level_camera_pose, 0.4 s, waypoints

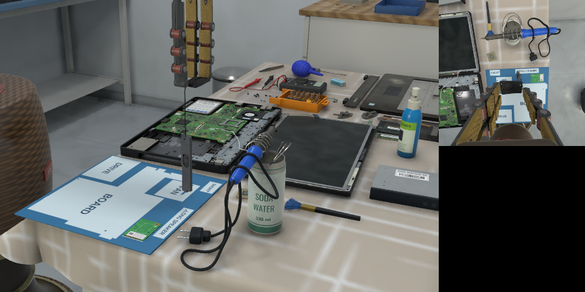R -44 216 819, 0 100 1, -43 0 -90, 42. Base. Camera 457, 0 39 92, 100 -1 0
R489554455500600501457500410042 B500500500

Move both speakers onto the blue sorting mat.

R479560433500600500456500410039
